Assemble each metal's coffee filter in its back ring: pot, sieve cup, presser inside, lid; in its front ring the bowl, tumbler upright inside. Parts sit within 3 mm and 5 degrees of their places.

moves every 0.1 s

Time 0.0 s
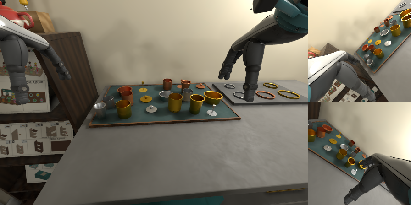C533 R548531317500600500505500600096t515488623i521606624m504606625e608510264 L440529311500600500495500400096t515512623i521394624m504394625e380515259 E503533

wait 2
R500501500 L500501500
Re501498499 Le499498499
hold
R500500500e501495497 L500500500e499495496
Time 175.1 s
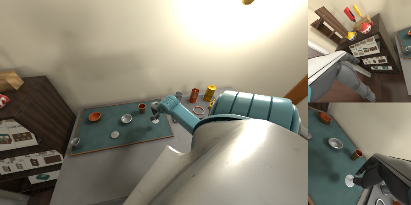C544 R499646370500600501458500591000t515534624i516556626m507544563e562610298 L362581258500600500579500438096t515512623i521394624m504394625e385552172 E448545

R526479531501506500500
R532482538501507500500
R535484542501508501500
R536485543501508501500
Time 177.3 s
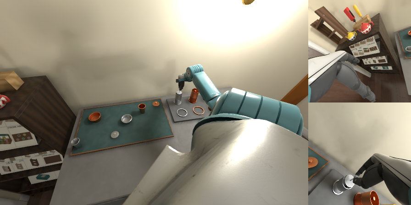C544 R541632421499600504488496599000t515535624i516556626m507544563e566594326 L362581258500600500579500438096t515512623i521394624m504394625e385552172 E448545

R500504500
R500507499
R500509500
R500512500
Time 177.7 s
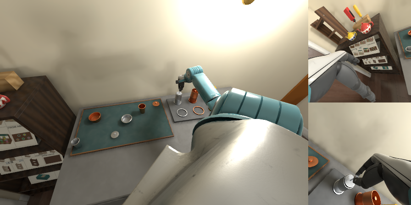C544 R541635421499600504488496599000t515535624i516556626m507544563e565594325 L362581258500600500579500438096t515512623i521394624m504394625e385552172 E448545

R500514500
R500515499
R500515500
R500513500
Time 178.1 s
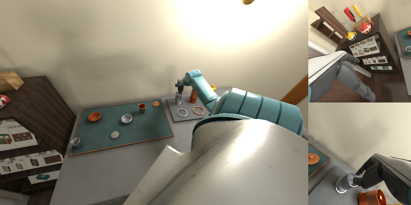C544 R541640421499600504488496599000t515535624i516556626m507544563e564596325 L362581258500600500579500438096t515512623i521394624m504394625e385552172 E448545

R500510500t503512497m500501499
R500506500
hold
hold
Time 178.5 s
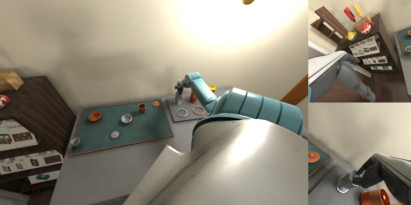C544 R541644421499600504488496599001t516535624i516556626m507545562e563596325 L362581258500600500579500438096t515512623i521394624m504394625e385552172 E448545

hold
R500500500500498500500t501506498i501494498
R500500500500496500500t499500500i500499500
Rt500499500i500501500
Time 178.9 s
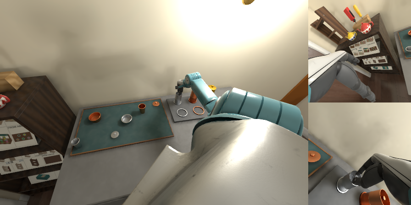C544 R541644421499600504485495599002t516534625i516556626m507545562e563596325 L362581258500600500579500438096t515512623i521394624m504394625e385552172 E448545

Rt500499500i500502500
Rt501498500i500502500
Rt500497500i499503500
Ri499503500m500500501
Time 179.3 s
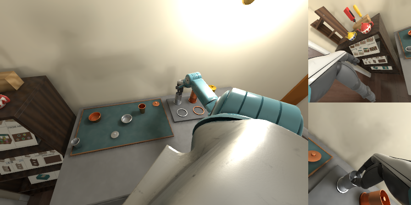C544 R541644421499600504485495599005t516532625i516558626m507545562e564596325 L362581258500600500579500438096t515512623i521394624m504394625e385552172 E448545

R500499500i499504500
R500495500
R500490499t500497500i499504500
R500483499t500499500i500503500m500499501
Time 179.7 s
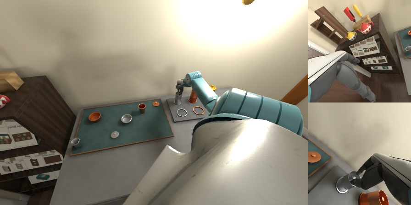C544 R541642421499600504485496599008t516530625i515562626m507545563e564595325 L362581258500600500579500438096t515512623i521394624m504394625e385552172 E448545

R500478500t500502500i500500499m500500502
R500478501i500499500m500498505
R500483500m500499507
R500490500m500500504
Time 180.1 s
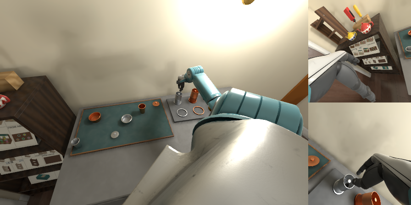C544 R541634421499600504485495599006t516532625i515562626m507543568e566594326 L362581258500600500579500438096t515512623i521394624m504394625e385552172 E448545

Rm500500502
Rt499500500m499500502
hold
Rm500500502
R497498500t500495500i500505500m500500502
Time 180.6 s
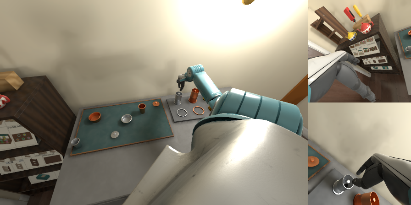C544 R541633421499600504485496599006t515532625i515562626m506543572e566593326 L362581258500600500579500438096t515512623i521394624m504394625e385552172 E448545

R492495500500499500500t500492500i500508500m500500502
R484498499499498500500m500500502
R474508498499497500500
R465518497499495500500
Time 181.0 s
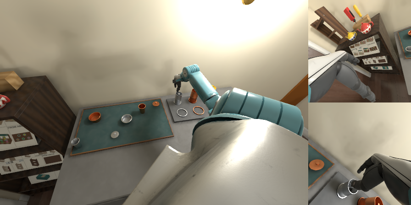C544 R533634420499600503481497598017t515524625i515569626m506543574e564594327 L362581258500600500579500438096t515512623i521394624m504394625e384552172 E448545

R458523497499493500500
R454526497499492500500
R452527497499492499500
R454526496499493499500
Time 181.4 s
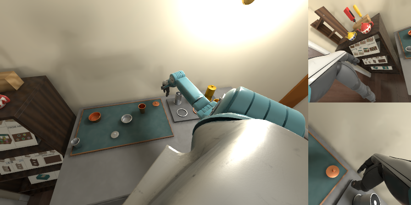C544 R514645419500600501471499596017t515524625i515570626m506543574e554597329 L362581258500600500579500438096t515512623i521394624m504394625e384552172 E448545

R456525497499493500500
R463525497499494500500
R473524498499496500500
R484521498499497500500
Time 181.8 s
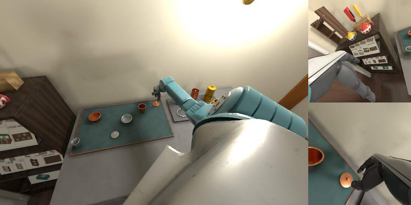C544 R501655418500600500464501593017t515524625i515570626m506543574e543598331 L362581258500600500579500438096t515512623i521394624m504394625e385552172 E448545

R492516499
R498510500
R500505500
R501502500
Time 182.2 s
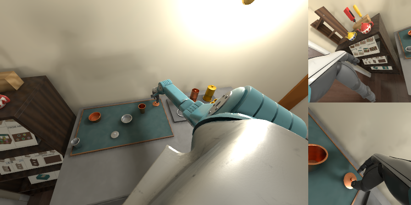C544 R499658417500600499463501593017t515524625i515570626m506543574e540598331 L362581258500600500579500438096t515512623i521394624m504394625e385552172 E448545

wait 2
R500500500
hold
R500501500t500505500i500496500
R500505500t500507500i500494500
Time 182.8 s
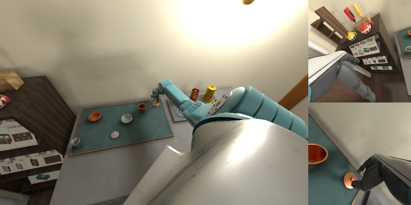C544 R500659417500600499463501593014t515526625i515568626m506543574e540598331 L362581258500600500579500438096t515512623i521394624m504394625e385552172 E448545

R500509500i500493500
R500511501501500500500t500506500i500493500
R500512500t500505500i500493500
R500510500t500505500i501493500
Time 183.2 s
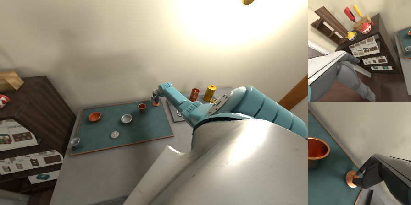C544 R500663418500600500463500593004t515533625i515561626m506543574e538599331 L362581258500600500579500438096t515512623i521394624m504394625e385552172 E448545

R500508500t500505500i501493500
Rt500503499i500496499
Rt501508497i501492496m500500499 L500500500
Rt502513495i502487494m500500497
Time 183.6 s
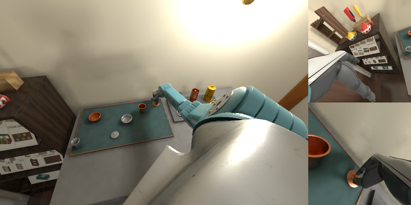C544 R500665418500600500463500593001t515534624i516558626m506543574e538599332 L362581258500600500579500438096t515512623i521394624m504394625e385552172 E448545

Rt502514495i503486494
Rm500500497
Rm500500497
Rm500500497
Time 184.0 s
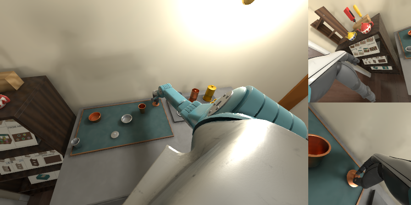C544 R500665418500600500463500593001t515535624i517557625m506543570e538599332 L362581258500600500579500438096t515512623i521394624m504394625e385552172 E448545

hold
Ri501487495m500500497
hold
R500497500
R500493500i502487496m500500497
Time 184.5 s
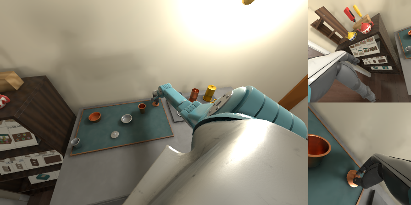C544 R500665417500600500463500593001t515534624i516557625m507543566e538599332 L362581258500600500579500438096t515512623i521394624m504394625e385552172 E448545

R500488500
R500485500
R500484500t502513496m500501498
R500486500
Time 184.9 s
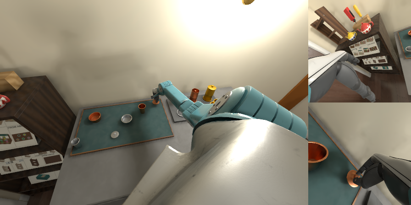C544 R500659418500600500463500593001t515535624i516558626m507544564e540599331 L362581258500600500579500438096t515512623i521394624m504394625e385552172 E448545

R500492500
hold
hold
R501492501500501500500
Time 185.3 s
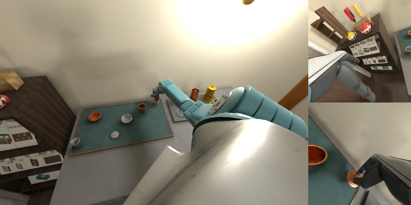C544 R500657417500600500463500593001t515535624i516558626m507545563e541599331 L362581258500600500579500438096t515512623i521394624m504394625e385552172 E448545

R503483501500502501500
R507474501500503501500
R514468501500504500500
R526465503500506500500
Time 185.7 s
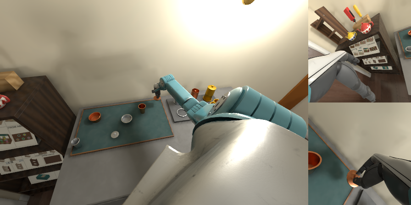C544 R503647418499600500467499594001t515535624i516558626m507545563e545598331 L362581258500600500579500438096t515512623i521394624m504394625e385552172 E448545

R537467504500507500500
R546474505501508500500
R550481506501509500500
R553487506500509500500
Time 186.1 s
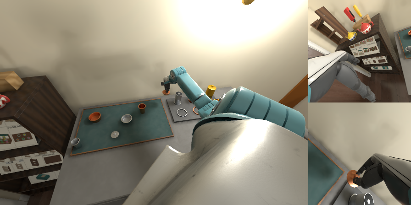C544 R521636420499600502478498597001t515535624i516558626m507545563e556595330 L362581258500600500579500438096t515512623i521394624m504394625e385552172 E448545

R554490506500509500500
R555492506500510500500
R555493506501510500500
R554493506501509500500
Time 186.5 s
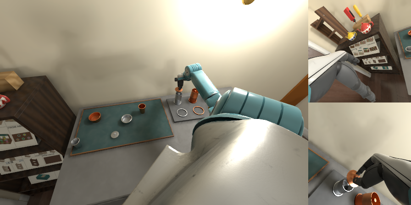C544 R543632423499600502491498600001t515535624i516558626m507545563e565592328 L362581258500600500579500438096t515512623i521394624m504394625e385552172 E448545

R554493506501508500500
R552493506500508500500
R548495505500507500500
R540500505500506499500
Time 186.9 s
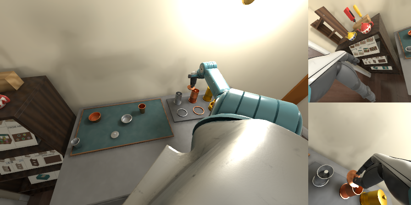C544 R565630425498600503502497600001t515535624i516558626m507545563e571588328 L362581258500600500579500438096t515512623i521394624m504394625e385552172 E448545

R530506503501504499500
R516510502
R506511501500501500500
R501508500
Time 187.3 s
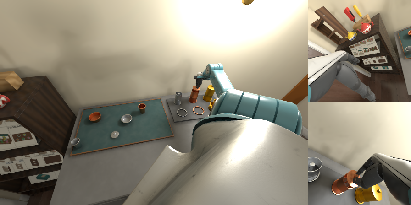C544 R573633426499600503506497600001t515535624i516558626m507545563e571587328 L362581258500600500579500438096t515512623i521394624m504394625e384552172 E448545

R500504500
hold
hold
hold
R499500500
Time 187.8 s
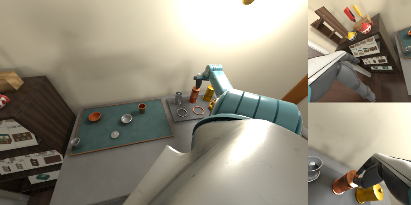C544 R573634426499600503506497600001t515535624i516558626m507545563e571587328 L362581258500600500579500438096t515512623i521394624m504394625e385552172 E448545

R499502499
R500504499
R500505500
R500505500
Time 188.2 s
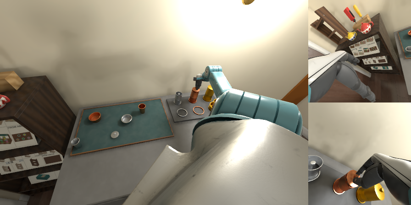C544 R573636426499600503506497600001t515535624i516558626m507545563e571588328 L362581258500600500579500438096t515512623i521394624m504394625e385552172 E448545

R500505500
R500505499
R500505500
R500504500
